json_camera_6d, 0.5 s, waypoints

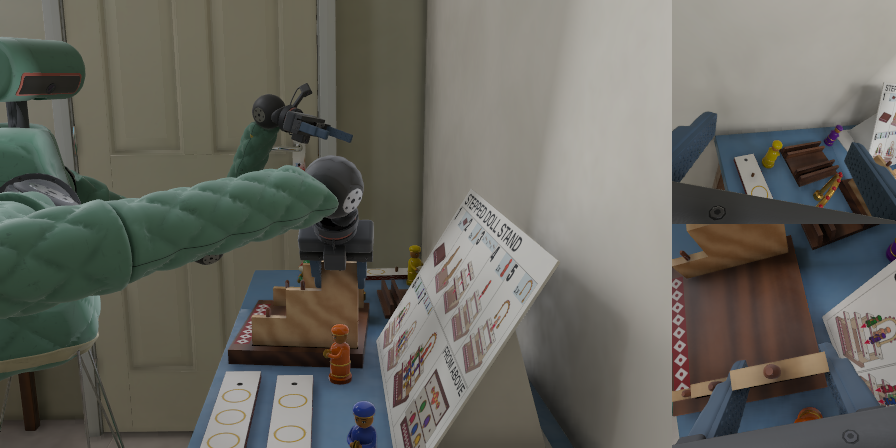R 6 91 1069, 6 68 73, 100 2 -9, 59. L 0 -214 1594, 82 36 -44, -49 5 -87, 110. Camera 468, -1 -98 -22
{"right": {"position": [0.006, 0.091, 1.069], "rotation": [0.077, -0.729, 0.680, 0.995, 0.017, -0.093], "gripper": 0.059}, "left": {"position": [0.000, -0.214, 1.594], "rotation": [0.294, -0.931, -0.216, -0.485, 0.049, -0.873], "gripper": 0.110}}

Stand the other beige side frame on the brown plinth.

{"right": {"position": [0.006, 0.102, 1.072], "rotation": [0.073, -0.732, 0.678, 0.995, 0.011, -0.096], "gripper": 0.046}, "left": {"position": [0.000, -0.214, 1.594], "rotation": [0.293, -0.931, -0.215, -0.485, 0.049, -0.873], "gripper": 0.110}}
